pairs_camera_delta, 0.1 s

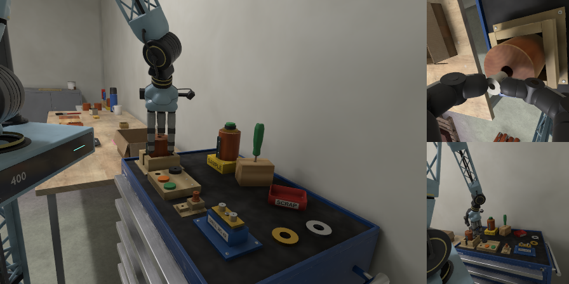R -181 -49 861, -17 70 69, 16 71 -69, 12, tips 0 -23 159, 30 95 176, 0 13 158, -30 95 176. Camera 339, 7 -96 -27

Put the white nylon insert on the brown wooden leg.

position x=+0 y=+1 z=+0 rotation rx=+0.1 ry=+0.0 rz=+0.0 grip=-12 thumb thumb_x=+0 thumb_y=+5 thumb_z=-2 index index_x=+0 index_y=+0 index_z=+0 middle middle_x=+0 middle_y=-4 middle_z=-2 ring ring_x=+0 ring_y=+0 ring_z=+0
